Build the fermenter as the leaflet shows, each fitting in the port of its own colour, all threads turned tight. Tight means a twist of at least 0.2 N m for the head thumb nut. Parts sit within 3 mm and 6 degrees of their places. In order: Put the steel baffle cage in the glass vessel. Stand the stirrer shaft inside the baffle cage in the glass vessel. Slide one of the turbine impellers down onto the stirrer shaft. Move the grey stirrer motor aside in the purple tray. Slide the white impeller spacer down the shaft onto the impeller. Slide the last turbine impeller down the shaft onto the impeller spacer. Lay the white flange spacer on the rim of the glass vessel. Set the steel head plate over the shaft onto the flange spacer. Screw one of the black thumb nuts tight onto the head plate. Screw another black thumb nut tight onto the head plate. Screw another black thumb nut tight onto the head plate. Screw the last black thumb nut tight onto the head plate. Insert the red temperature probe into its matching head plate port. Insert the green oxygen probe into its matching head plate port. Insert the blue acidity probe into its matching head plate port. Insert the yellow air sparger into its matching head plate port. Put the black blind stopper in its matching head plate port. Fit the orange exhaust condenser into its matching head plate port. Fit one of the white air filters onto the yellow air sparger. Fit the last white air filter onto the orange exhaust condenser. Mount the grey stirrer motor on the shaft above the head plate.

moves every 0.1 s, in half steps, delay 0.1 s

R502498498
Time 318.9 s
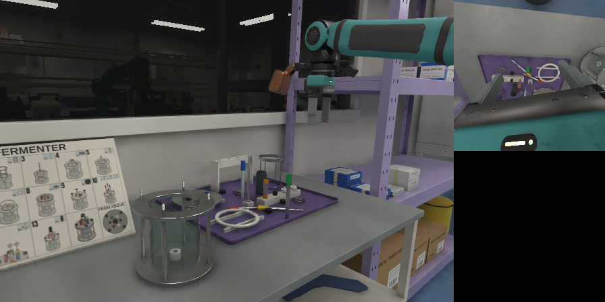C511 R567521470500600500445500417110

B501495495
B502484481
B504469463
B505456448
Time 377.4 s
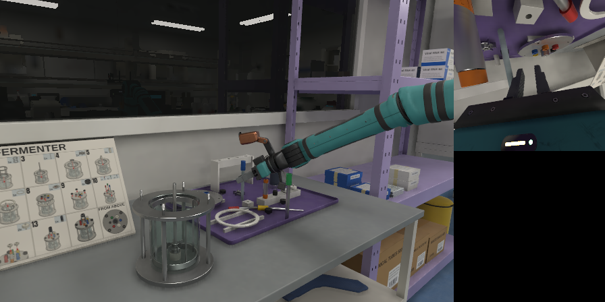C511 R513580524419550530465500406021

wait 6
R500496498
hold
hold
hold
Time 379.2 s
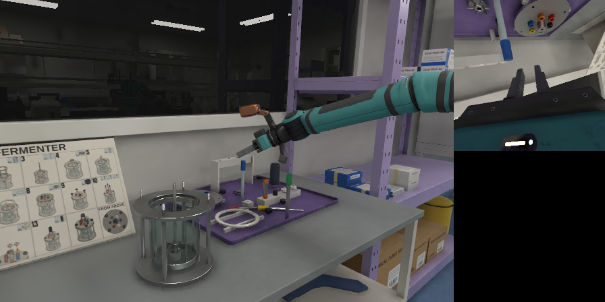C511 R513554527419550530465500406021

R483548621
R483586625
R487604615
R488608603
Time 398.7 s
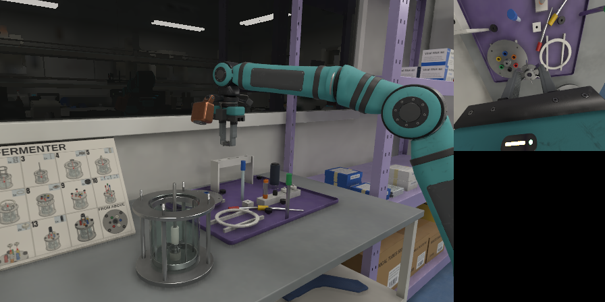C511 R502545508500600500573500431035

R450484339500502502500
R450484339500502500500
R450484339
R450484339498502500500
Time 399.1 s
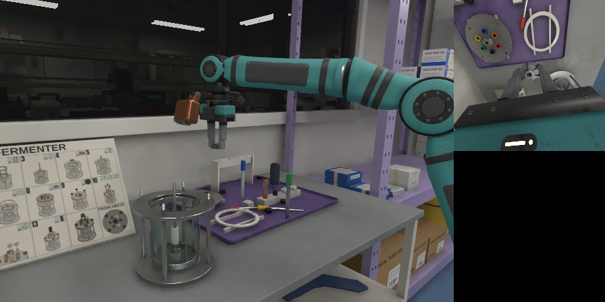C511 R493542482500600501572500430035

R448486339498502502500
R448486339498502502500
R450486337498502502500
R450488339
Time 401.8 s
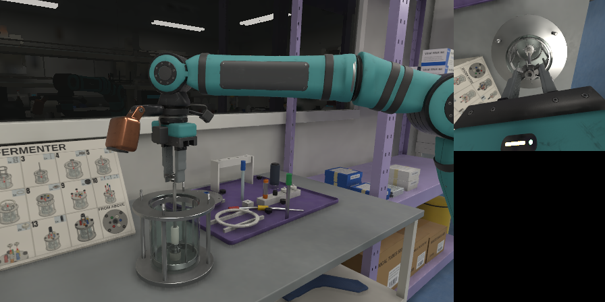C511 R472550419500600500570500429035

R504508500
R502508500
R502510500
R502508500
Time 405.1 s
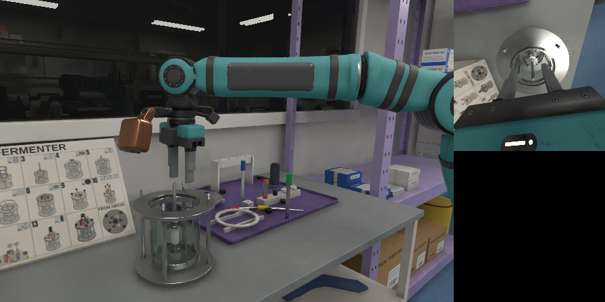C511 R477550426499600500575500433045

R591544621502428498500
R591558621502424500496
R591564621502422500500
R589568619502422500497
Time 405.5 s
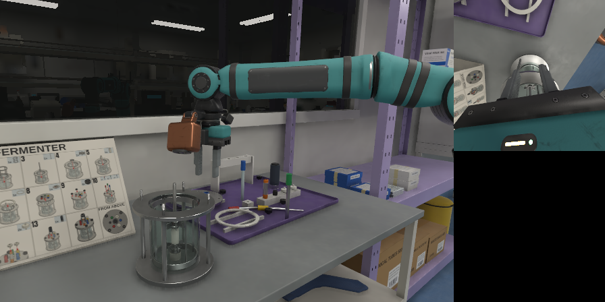C511 R491555446499600500594500465038

R589570619502422500500
R587572619502422498496
R589574617502422498500
R587574615502424500497
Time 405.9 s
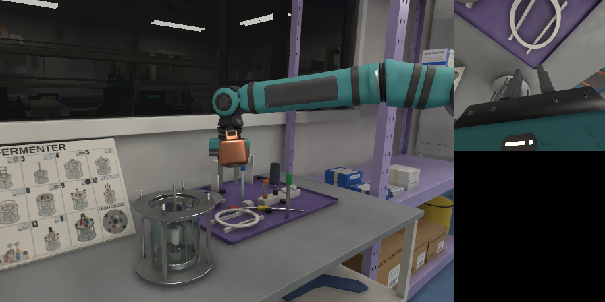C511 R505567465499600500600501509031

R583578609502428500500
R574576598502440500500
R563574582502456498500
R546564561502472498500
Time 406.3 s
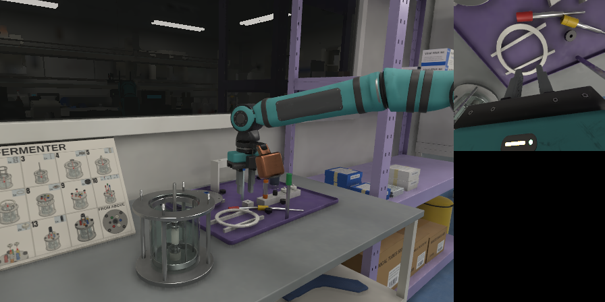C511 R518579483499600500588501548028

R530554540
R517536521
hold
R504506502
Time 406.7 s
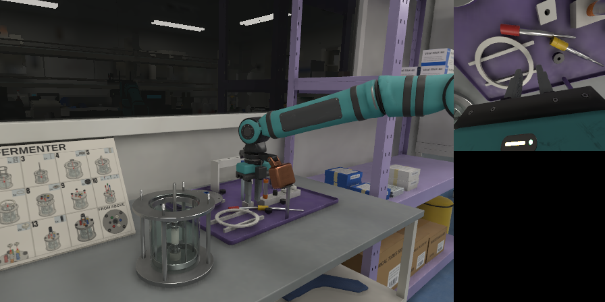C511 R524589491500600500581500559028

hold
hold
hold
R502520500
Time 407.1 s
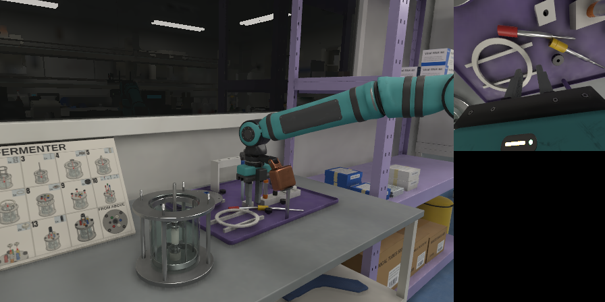C511 R524590492500600500581500558028

R502542500
R502552500
R502546498
R502528498
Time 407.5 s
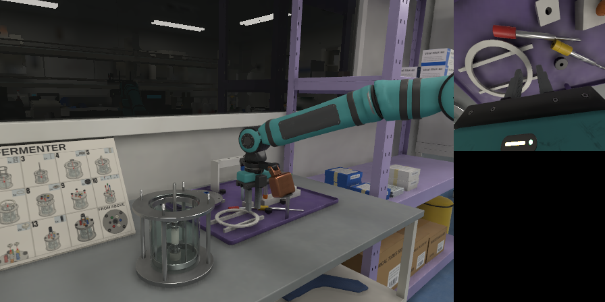C511 R524596492500600500581500558028

hold
hold
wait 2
R502498500500500500472
hold
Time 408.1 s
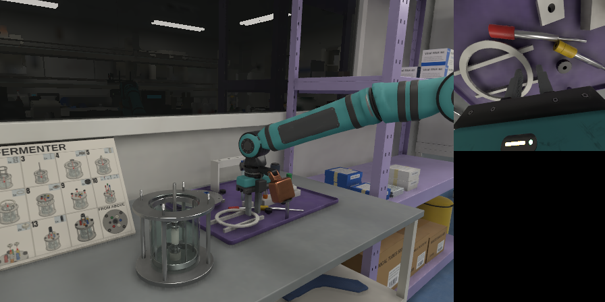C511 R524599492500600500581500558028

hold
hold
hold
hold
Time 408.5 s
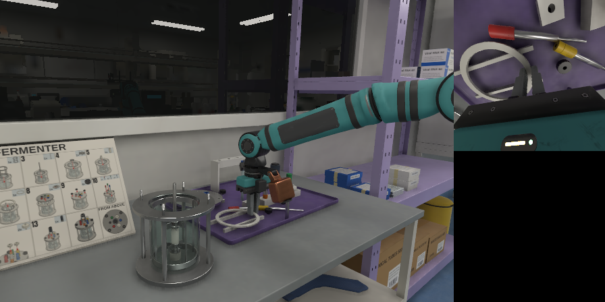C511 R524599492500600500581500558010

R502482500
R502456500
R502418498
R500380496
R491358482
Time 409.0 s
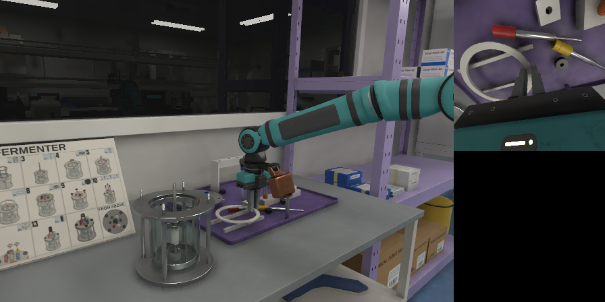C511 R524594492500600500581500558010

R478352459
R462362432500502502500
R449376409
R438394391
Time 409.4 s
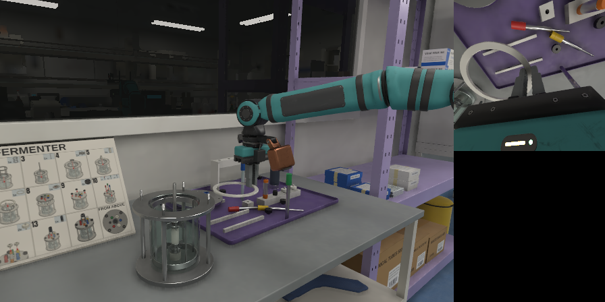C511 R521571487500600501581500558010

R429408380498502500500
R424418372
R422428368498502500500
R422436364500502502500
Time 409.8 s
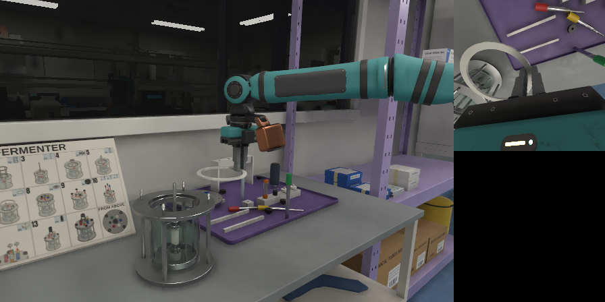C511 R510556468500600501582499557010

R420444362500502502500
R420456362
R420472364498502500500
R429500380498502500500
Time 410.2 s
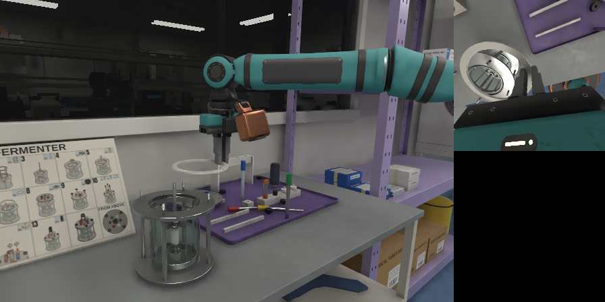C511 R497546446500600501583499556010

R444532405
R464552440
R484554469
R495542488
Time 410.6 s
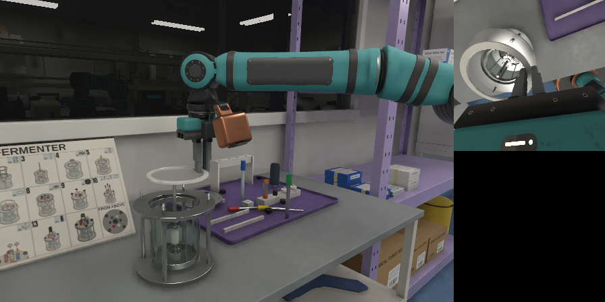C511 R487549430501600501583499555010

R502524496
hold
hold
R502498500
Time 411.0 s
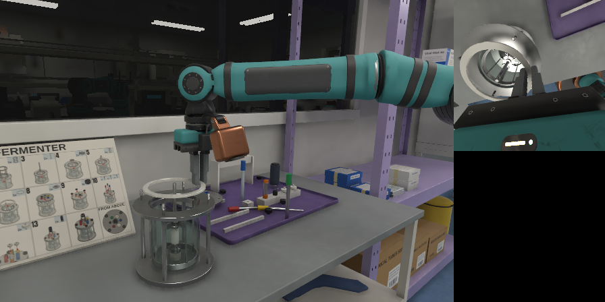C511 R486555428500600501583500555010

hold
R502498500
R498506500502500498500
R496514500504500496500
R494520500506500492500
R496522500508500492500
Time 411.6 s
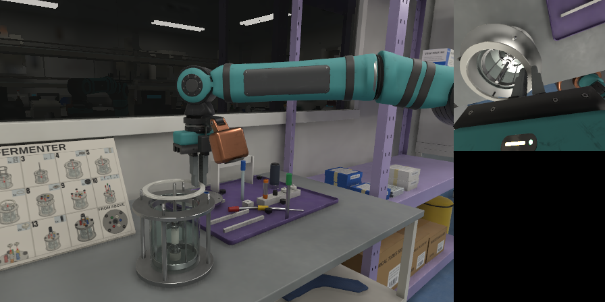C511 R486556428501600501583498555010

R500520498
R502518498504500496500
R504512500
hold
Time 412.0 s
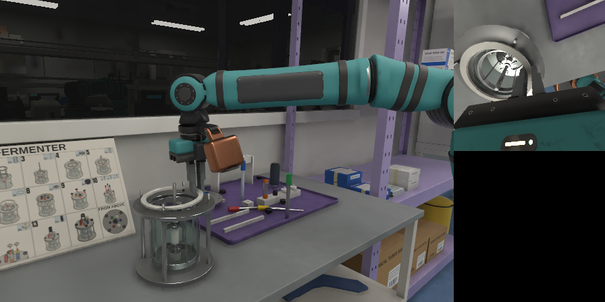C511 R485560428505600505583493555010

R504500502
R508498502
R510498501
R510498501500500502500
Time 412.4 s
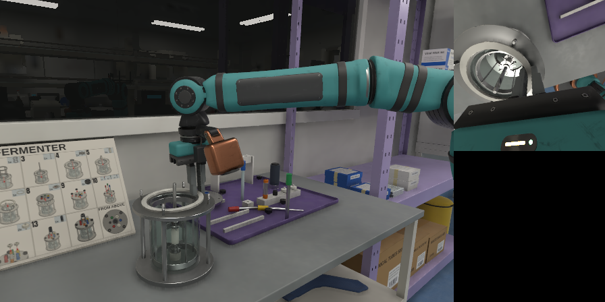C511 R485561428505600505583493555010

R506500504498500502500
R502500506
R500500504498500504500
R502500500496500504500
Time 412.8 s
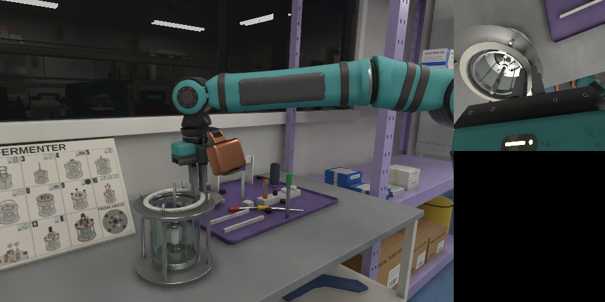C511 R486561429505600504583494555010

R504502498496502506500
R504502498
R504502498498500504500
hold
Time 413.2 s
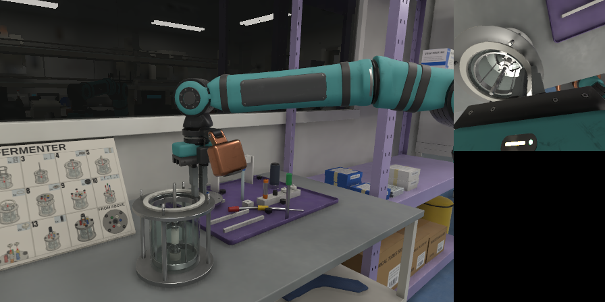C511 R486562429503600502584497555010

R502498500
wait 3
R502498500500500500512
hold
hold
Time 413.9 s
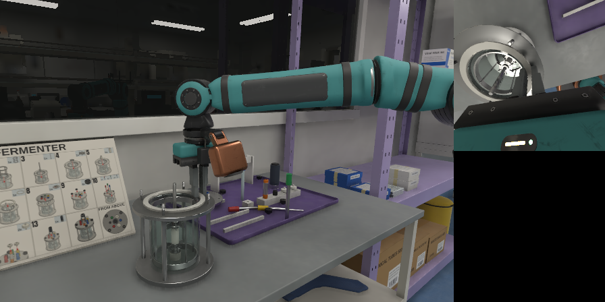C511 R486562429502600502583497555010

hold
hold
hold
R502494502
R503478512
